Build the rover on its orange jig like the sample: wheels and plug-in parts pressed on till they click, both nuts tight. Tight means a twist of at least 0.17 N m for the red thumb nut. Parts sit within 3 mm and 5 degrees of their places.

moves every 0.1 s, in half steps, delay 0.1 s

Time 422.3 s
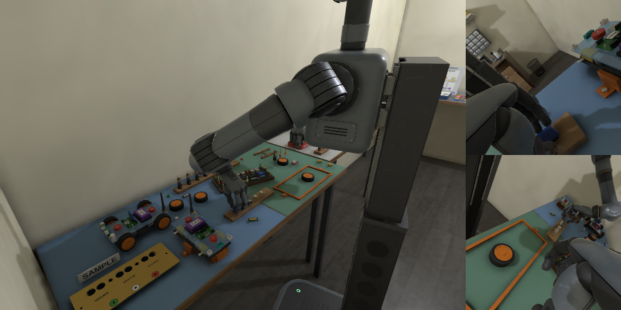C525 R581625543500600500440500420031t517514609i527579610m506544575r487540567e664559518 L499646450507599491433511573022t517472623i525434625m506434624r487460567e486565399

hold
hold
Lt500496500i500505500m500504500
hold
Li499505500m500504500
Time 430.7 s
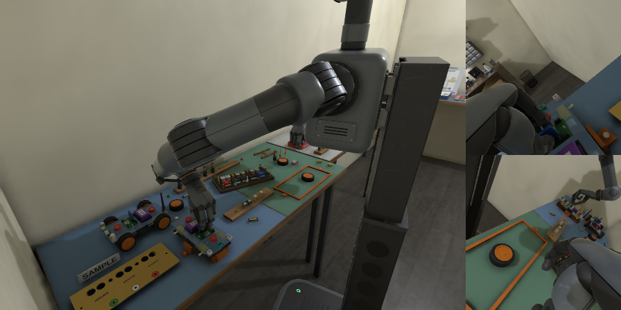C525 R581625543500600500440500420031t517514609i527579610m506544575r487540567e664559518 L473634412506599488435513575003t517464622i524444625m506445624r486457557e481547370

L500500500t500507501i501494500r500502506
Lt500505501m500495501r500502507
Lt500501501r500501505
Lr500501504
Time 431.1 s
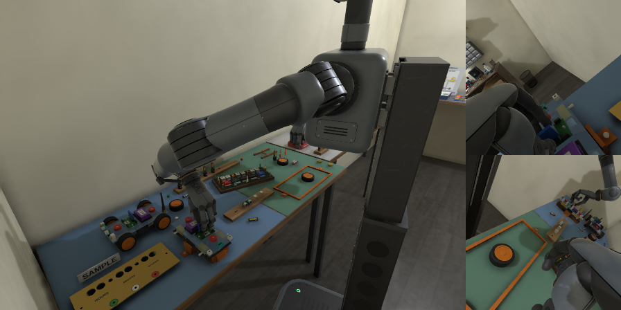C525 R581625543500600500440500420031t517514609i527579610m506544575r487540567e664559518 L473634411506599488435513575016t517470623i525437624m506438624r487459562e481547370

hold
hold
L500488500t500506500i501494500m500494500
L500478500
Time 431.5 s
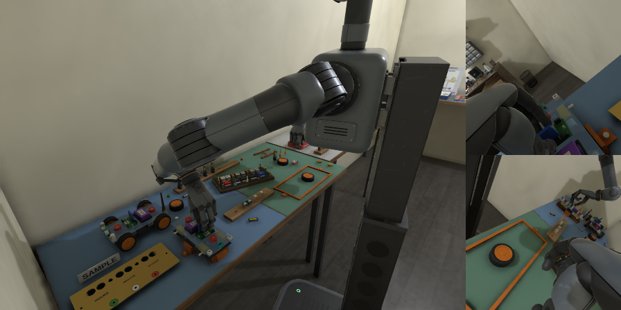C525 R581625543500600500440500420031t517514609i527579610m506544575r487540567e664559518 L473634412506599488435513575017t517470623i525437624m506437625r487460566e481547370

L500474500
L502476501
L510472511500498500500
L522472525500496500500
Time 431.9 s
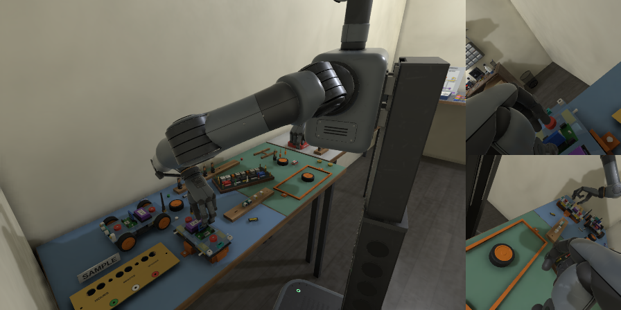C525 R581625543500600500440500420031t517514609i527579610m506544575r487540567e664559518 L473628412506599488435513575028t517475623i526431624m506431625r487460566e481544368

L539480548502492501500
L552490568502490501500
L560500578502488501500
L564506580502486501500
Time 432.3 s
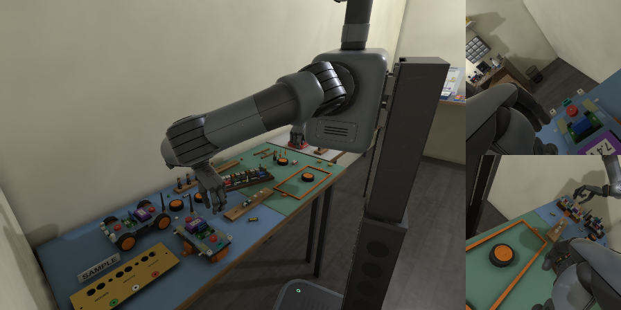C525 R581625543500600500440500420031t517514609i527579610m506544575r487540567e664559518 L482625423506599490430511571028t517476623i526431624m506431625r487460566e480545372

L564512580504486500500
L562514579504486500500
L563518577503486502500
L563520577503488502500
